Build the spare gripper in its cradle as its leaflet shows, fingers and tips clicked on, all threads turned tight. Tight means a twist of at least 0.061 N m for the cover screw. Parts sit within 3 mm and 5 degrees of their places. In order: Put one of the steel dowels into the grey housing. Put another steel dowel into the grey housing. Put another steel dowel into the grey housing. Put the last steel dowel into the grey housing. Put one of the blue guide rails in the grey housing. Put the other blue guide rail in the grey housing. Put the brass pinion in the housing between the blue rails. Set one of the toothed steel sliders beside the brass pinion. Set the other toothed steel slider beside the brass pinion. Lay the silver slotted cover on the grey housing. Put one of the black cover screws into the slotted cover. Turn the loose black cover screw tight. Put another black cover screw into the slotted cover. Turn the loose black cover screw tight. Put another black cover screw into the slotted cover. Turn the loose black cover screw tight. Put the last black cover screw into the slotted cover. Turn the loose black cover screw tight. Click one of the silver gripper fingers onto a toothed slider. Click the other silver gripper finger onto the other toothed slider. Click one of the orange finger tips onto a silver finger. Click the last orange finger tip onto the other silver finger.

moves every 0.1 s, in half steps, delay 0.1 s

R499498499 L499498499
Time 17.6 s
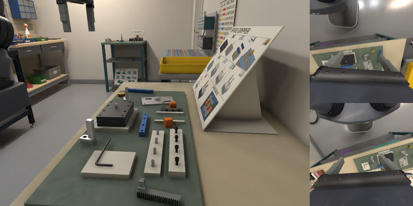C520 R415489343500600500531500595110e351416300 L440502418500600500531500595110e368420439

B504497500
B514489500
B525480500
R502502491 B531475500
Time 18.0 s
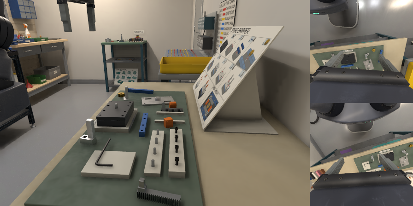C520 R417488341500600499531500595110e352416298 L442502415500600500531500595110e370420437

B527478499
B517487499
hold
hold
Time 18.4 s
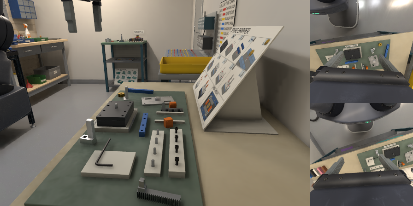C520 R424489328500600500532500595110e359416287 L449502403500600500532500595110e377420426

L496500504
hold
hold
hold
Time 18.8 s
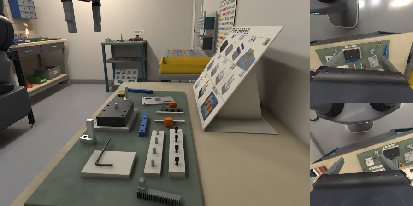C520 R424489330500600500531500595110e360416287 L449502404500600500531500595110e377420426

hold
R491498492 L504504493500500500460
R485500478 L516514482500500500460
R471500458 L533528465500500500460
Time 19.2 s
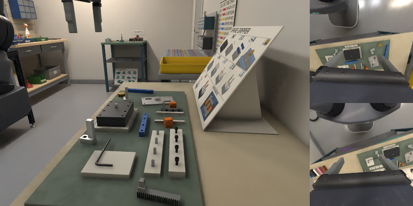C520 R423489329500600500531500595110e359416287 L450503403500600500531500595110e378420426

R460500440 L548540452
R449498422 L562552440501502499460
R442498414 L568558432500502497460
R443498417 L572562428499502499460
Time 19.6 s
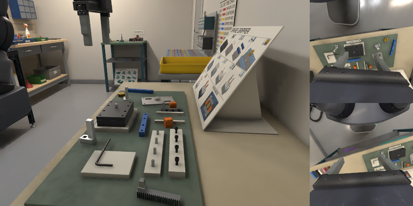C520 R415489316500600500531500595110e350417279 L460512393499600501532500595072e393420422

R450500429 L574562429499502499460
R466500454 L572560431501502499468
R477500472 L572560431
R488498487 L574562432
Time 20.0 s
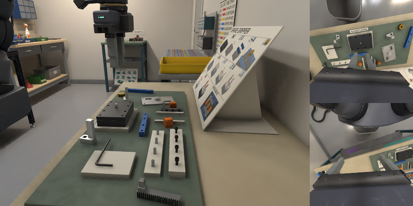C520 R406489303500600500531500595110e336421271 L476525378499600501533499594020e416425413

L574562432499502499500
L574562432
L570564434
L562566442
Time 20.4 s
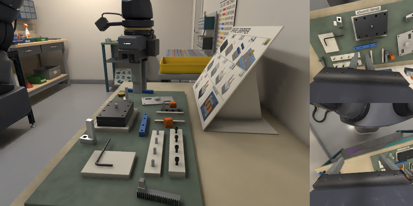C520 R406489302500600500531500595110e334421270 L493540362499600500534500594020e439438398

L547562456
L530550473500502497500
L513534488
L504516498
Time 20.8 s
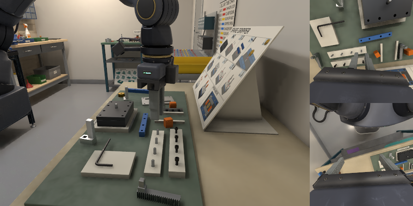C520 R406489302500600500531500595110e334421270 L500551356500600501535500594020e446447391

hold
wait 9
L497498500
R496498502
hold
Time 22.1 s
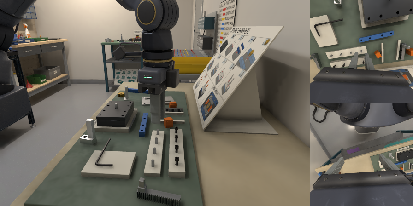C520 R406489302500600500531500595110e335421270 L500552356500600500535500594020e447447391

hold
hold
L499506501
L499516501
L497528503
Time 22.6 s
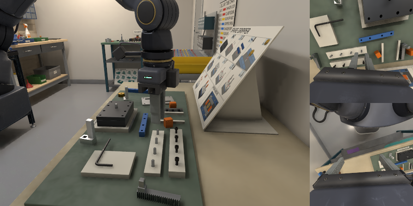C520 R405489302500600500531500595110e334421270 L500552356500600500535500594020e447448391

L497534503
L497530500
L497522500
L499510501
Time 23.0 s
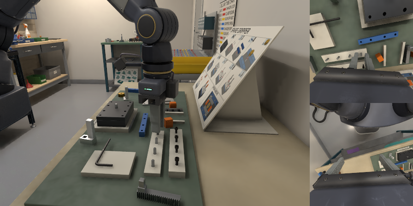C520 R405489302500600500531500595110e334421270 L500558356500600500535500594020e449451390

L499502501
hold
L499498499497498500480
hold
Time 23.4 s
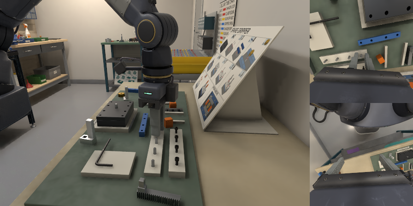C520 R405489302500600500531500595110e334421270 L500560356500600500535500594020e449451390

L499498501500500500500
hold
hold
hold
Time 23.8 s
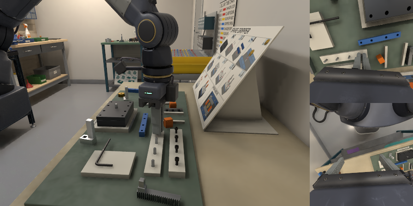C520 R405489302500600500531500595110e334421270 L500560356500600500535500594005e449451390

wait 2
L497486500
L496470502
L492452506
L480444517
L451452540
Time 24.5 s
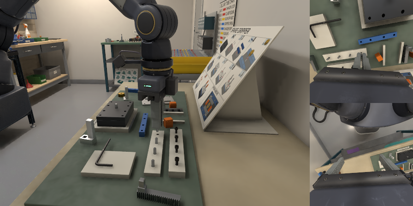C520 R405489302500600500531500595110e334421270 L499553357500600500534500594005e446446393

L424470561
L415486572
L420494566
L441498549
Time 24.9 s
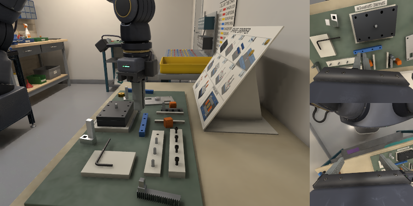C520 R405489302500600500531500595110e334421270 L486548367501600500535500594005e437437400

L462500531
L481500515
hold
hold
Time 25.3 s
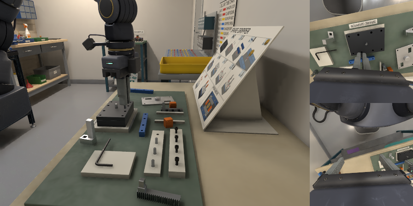C520 R405489302500600500531500595110e334421270 L478548375500600500535500594005e432433405

hold
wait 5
L497504500
L499510501
L499514501
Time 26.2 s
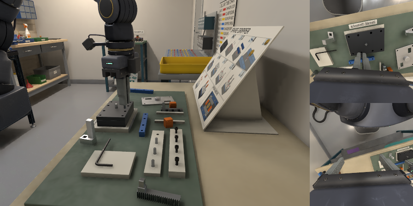C520 R405489302500600500531500595110e334421270 L478548375500600500535500594005e432434405

L499514501
L497514500
L497514500
L497510500
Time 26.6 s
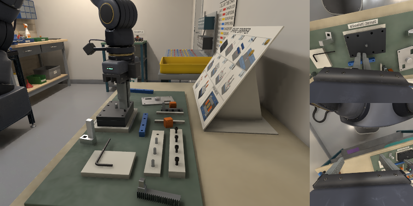C520 R405489302500600500531500595110e334421270 L478552375500600500535500594005e434435404

hold
hold
L499500501500500500510
L499500501500500500508
hold
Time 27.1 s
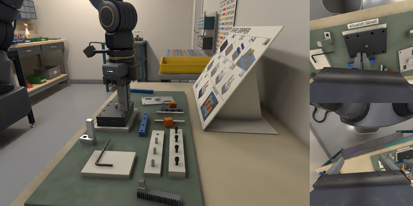C520 R405489302500600500531500595110e334421270 L478552375500600500535500594005e434435404

hold
L497500500
hold
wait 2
L499488499
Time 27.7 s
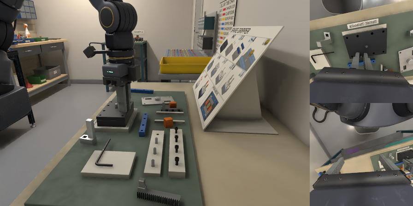C520 R405489302500600500531500595110e334421270 L478553375500600500535500594013e434435404

L500474497500500500507
L509460487
L521452470
L542464444
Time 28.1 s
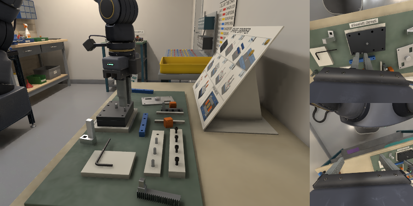C520 R405489302500600500531500595110e334421270 L479547373500600500534500594017e432434404

L558482420
L565498408
L566508411
L555522426
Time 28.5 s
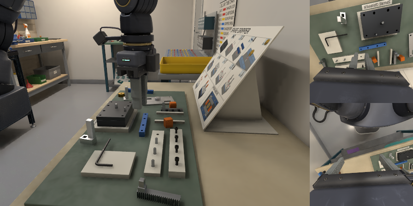C520 R405489302500600500531500595110e334421270 L491544357500600500535500594020e438438396

L543534439
L525536463
L510528485
L501516499
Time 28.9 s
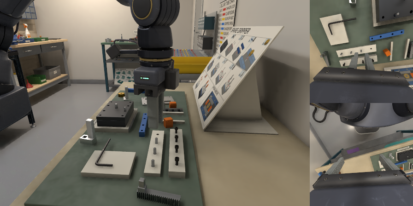C520 R405489302500600500531500595110e334421270 L499550346499600500535500594020e446448386

hold
hold
hold
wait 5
L499506501
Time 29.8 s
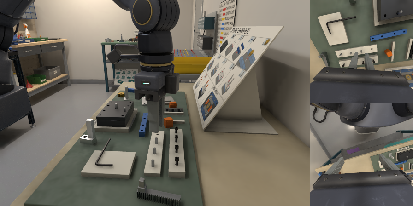C520 R405489302500600500531500595110e334421270 L499552346500600500535500594020e447449385

L499514501
L497526500
L497532500e514520499
L497530500
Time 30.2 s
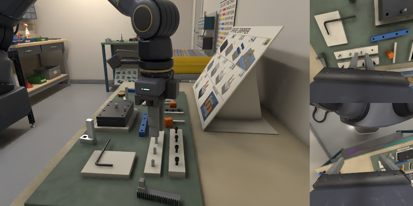C520 R405489302500600500531500595110e334421270 L499556346500600500535500594020e448450385

L499522501
L499510501
hold
hold
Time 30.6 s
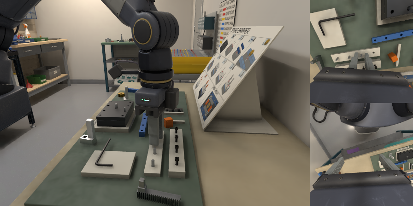C520 R405489302500600500531500595110e334421270 L499560346500600500535500594020e450453385

L497498500500500500480
hold
hold
hold
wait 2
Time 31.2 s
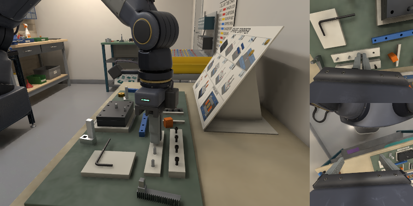C520 R405489302500600500531500595110e334421270 L499560346500600500535500594005e450453385

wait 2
L499486501
L497470503
L494452510
L486444525
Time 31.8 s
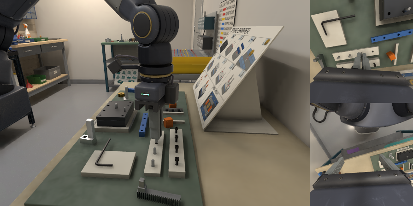C520 R405489302500600500531500595110e334421270 L498555347500600500535500594005e448450386

L468452560
L450468592
L441486611
L439494614
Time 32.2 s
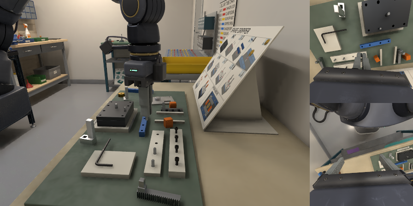C520 R405489302500600500531500595110e334421270 L492548360500600500535500594005e442442394

L441498608
L449498594
L462498570
L474500544
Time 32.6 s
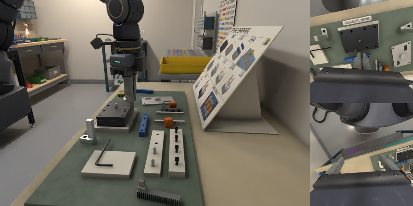C520 R405489302500600500531500595110e334421270 L481548381500600500534500594005e433434407

L487500521
hold
hold
hold
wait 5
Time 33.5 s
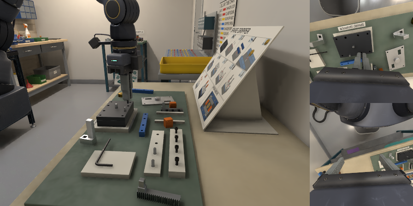C520 R405489302500600500531500595110e334421270 L478548385500600500535500594005e430433410

L499504499
L499510499
L499514499
L497514500
L497516500
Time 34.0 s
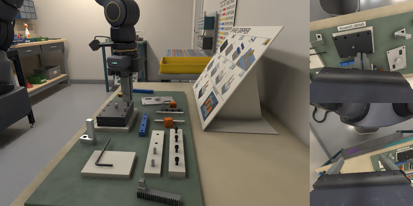C520 R405489302500600500531500595110e334421270 L479550384500600500535500594005e432434409

L497514500
L499508501
hold
hold
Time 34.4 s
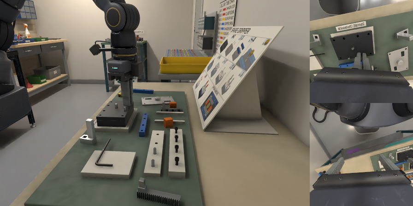C520 R405489302500600500531500595110e334421270 L479552385500600500535500594005e433435409

L497502500500500500510
L497502500500500500508
hold
hold
hold
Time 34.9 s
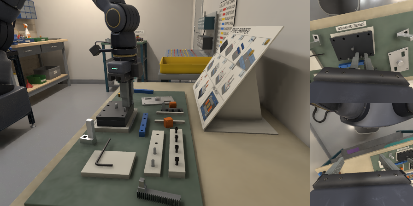C520 R405489302500600500531500595110e334421270 L478553385500600500535500594015e433435409

hold
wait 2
L500484500
L500470497
L506452481
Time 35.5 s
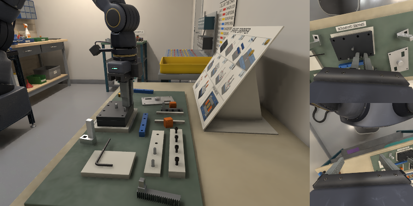C520 R405489302500600500531500595110e334421270 L478552385500600500535500594013e433435409

L513444461500500500507
L528458429
L538480400
L544494384
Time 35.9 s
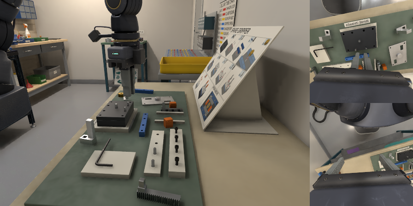C520 R405489302500600500531500595110e334421270 L483542374500600500535500594016e433434404

L544498384
L544502384
L543508388
L538526400
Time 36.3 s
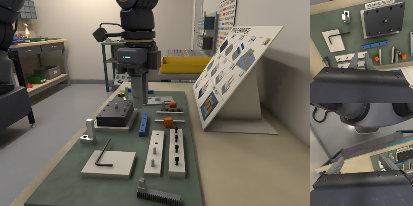C520 R405489302500600500531500595110e334421270 L491542353499600500534500594020e440439393

L529542422
L517544456
L507534483
L501520499
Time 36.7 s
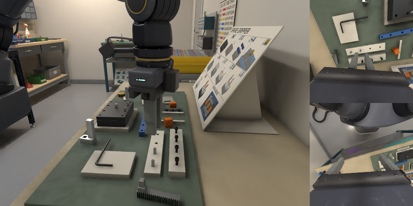C520 R405489302500600500531500595110e334421270 L498550336499600500534500594020e447451379

L499506501
hold
hold
hold
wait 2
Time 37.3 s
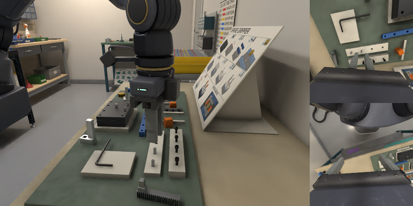C520 R405489302500600500531500595110e334421270 L498552336500600500535500594020e448451379

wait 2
L499506501
L499516501
L497528503
L499534501
L497530500
